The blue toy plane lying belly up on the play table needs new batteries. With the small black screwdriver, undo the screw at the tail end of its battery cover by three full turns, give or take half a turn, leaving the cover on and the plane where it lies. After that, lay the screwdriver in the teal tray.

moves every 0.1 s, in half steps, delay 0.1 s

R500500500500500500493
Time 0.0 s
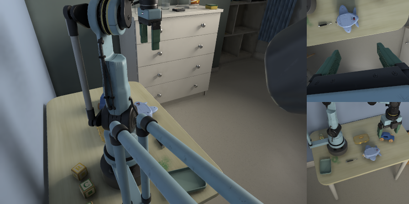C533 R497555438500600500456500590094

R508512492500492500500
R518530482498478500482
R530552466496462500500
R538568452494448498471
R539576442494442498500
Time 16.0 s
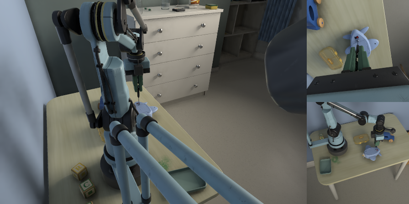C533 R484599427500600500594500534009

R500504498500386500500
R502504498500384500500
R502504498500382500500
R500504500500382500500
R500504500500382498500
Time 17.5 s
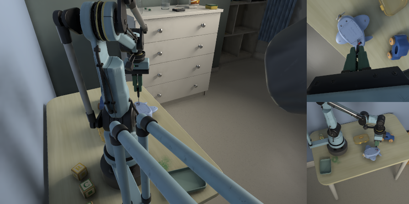C533 R484599427500600500402500482009

R502504498500382500500
R502504498500382500500
R500504498500382498500
R500504500500384498500
R500504500500384498500
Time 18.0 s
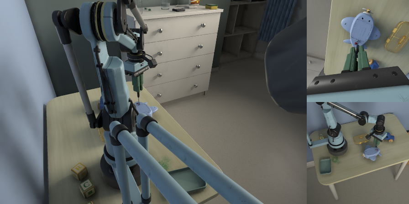C533 R484599427500600500462500407009

R500504500500384500500
R500504498500382500500
R502504498500382498500
R502504498500382498500
R500504498500382498500
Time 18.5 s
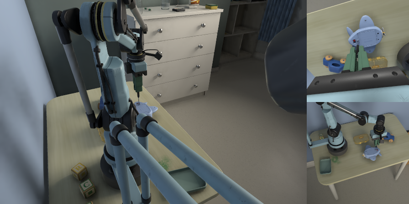C533 R484599426500600500558500418009

R500504500500392500500
R500504500500428500500
R502504500498468500500
hold
R500504498
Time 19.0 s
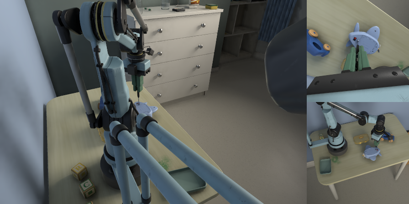C533 R484599427500600500591500458009

R500504498
hold
R500502498500506500500
R500500498500514500500
R500496500500520500500
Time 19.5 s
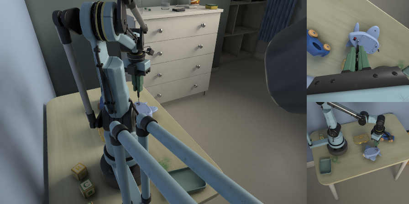C533 R484599426500600500589500454009

R500492500500524500500
R500494500500554500500
R500498500500588500500
R500500500500610500500
R500500500500614500500
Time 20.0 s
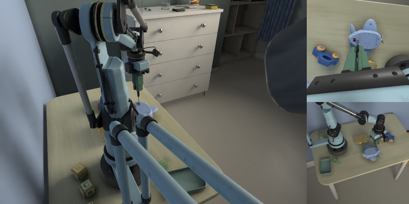C533 R484598426500600500551500414009

R500500500498616500500
R500500502498616500500
R500500502500614500500
R500500500500614500500
R500498500500616500500
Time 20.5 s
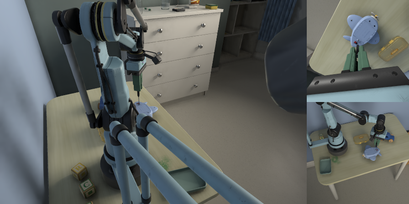C533 R484598427500600500457500410009

R500498500500618500500
R500500500500614500500
R500500500500616500500
R500500500500616500500
R500500500500616500500
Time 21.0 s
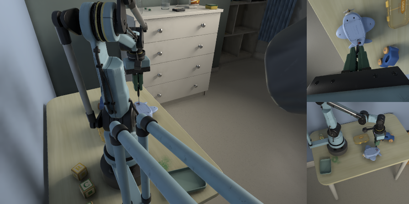C533 R484597427500600500401500488009

R500500500500616500500
R500500500500616500500
R500500500500614502500
R500500498500616502500
R502500498500616500500
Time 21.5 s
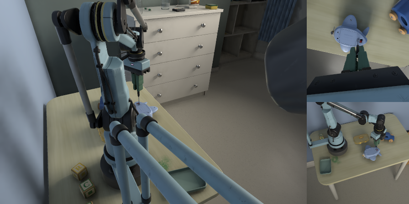C533 R484597426500600500436500577009

R500500500500616500500
R500500500500616500500
R500500500500616500500
R500500500500614500500
R500500500500610500500
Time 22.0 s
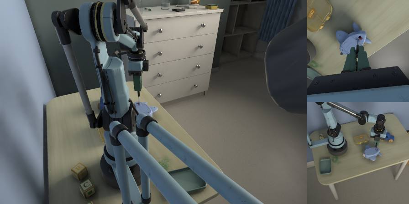C533 R484597426500600500530500596009

R500500500500576500500
R500500500500536500500
hold
hold
hold
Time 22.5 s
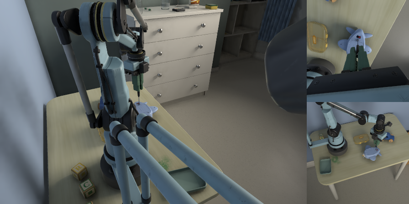C533 R484598426500600500560500580009

hold
R498502500
R498504500
R500504500
R500506500
R500506500
R500504500
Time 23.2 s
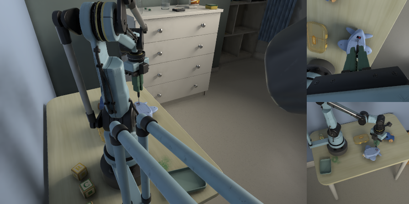C533 R484599426500600500560500580009

hold
hold
R500504500500454500500
R500504500500408500500
R500504500500382500500
R502504498500380500500
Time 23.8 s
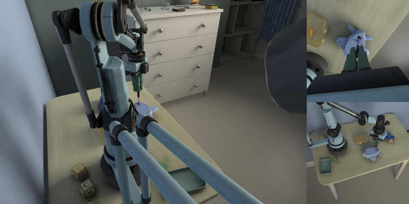C533 R484599427500600500526500597009

R502504498500380498500
R500504498500380498500
R500504500498380498500
R500504500498380500500
R500504500500378500500
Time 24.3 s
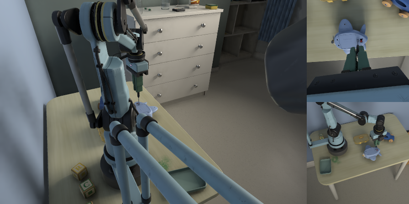C533 R484599427500600500431500572009

R500504498500380500500
R500504498500380498500
R500504498500378498500
R500504500500380500500
R502504500498378500500
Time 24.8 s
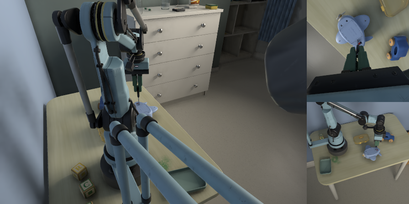C533 R484599426500600501402500478009

R502504498498380500500
R500504498500380498500
R500504498500380498500
R500504498500380500500
R500504498500378500500
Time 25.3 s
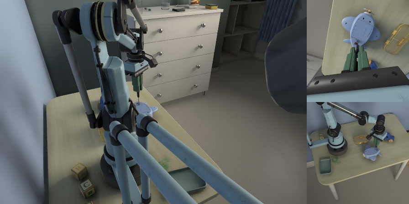C533 R484599426500600500468500405009

R500504500500378500500
R500504500500380498500
R502504498500380500500
R502504498500378500500
R502504498500386500500
